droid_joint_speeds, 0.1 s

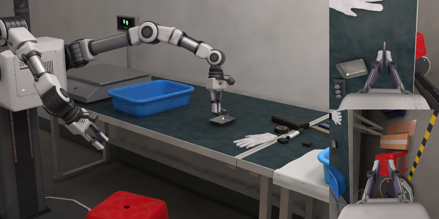R joints 124 -1 78 58 -46 -50, 694 -104 131, 21 61 -76, 23 -79 -56, 20. L joints 115 28 46 0 -63 -39, 697 506 112, 15 -16 -98, -22 -97 12, 3. Torso joints 546. Camera 1919 -1020 694, -68 68 -29, 71 71 -1

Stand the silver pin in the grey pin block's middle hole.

[-0.07, -0.16, 0.05, 1.26, -0.55, -1.03, 0.79, 0.20, -0.28, 0.33, 0.34, 0.17, -0.31, 1.00, 0.000]
